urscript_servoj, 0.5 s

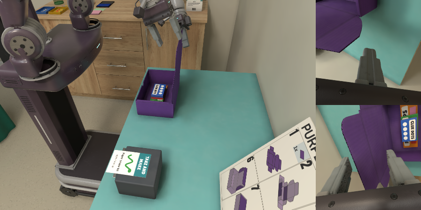R joints -27 9 15 103 -21 33 -43, 473 -30 289, 41 -1 -91, -91 8 -41, 64. L joints 20 28 32 86 63 49 -78, 515 198 161, 31 -60 -73, 24 80 -55, 0. Torso joints 671. Base. Camera 572 -717 599, -16 73 -66, 98 18 -4
servoj([-0.4635, 0.1645, 0.2587, 1.8034, -0.3623, 0.5706, -0.7523]) # right
rq_move(82) # right
servoj([0.3552, 0.4969, 0.5564, 1.4967, 1.1005, 0.8566, -1.3681]) # left
rq_move(255) # left
set_torso([0.671])
set_base([0.000, 0.000, 0.0000])

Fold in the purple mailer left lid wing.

servoj([-0.3939, 0.4450, 0.1430, 1.5144, -0.0653, 0.9235, -1.1281]) # right
rq_move(255) # right
servoj([0.2678, 0.4979, 0.5865, 1.4899, 1.2009, 0.8267, -1.3894]) # left
